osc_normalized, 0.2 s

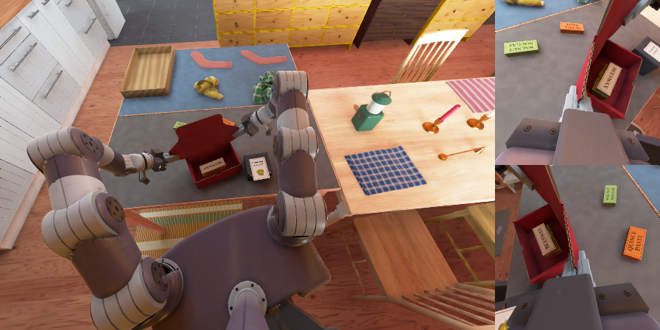R 544 -223 140, 28 70 -66, 93 -37 0, 7. L 540 76 138, 31 -70 -65, -91 -41 1, 7. Base. Camera -5 -37 847, 45 -20 -87, -42 -91 -1

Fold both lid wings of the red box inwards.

[-0.041, 0.015, -0.001, 0.002, 0.010, -0.228, 0.89, -0.037, -0.023, -0.002, -0.011, -0.007, 0.221, 0.89, 0.000, 0.000, 0.000]
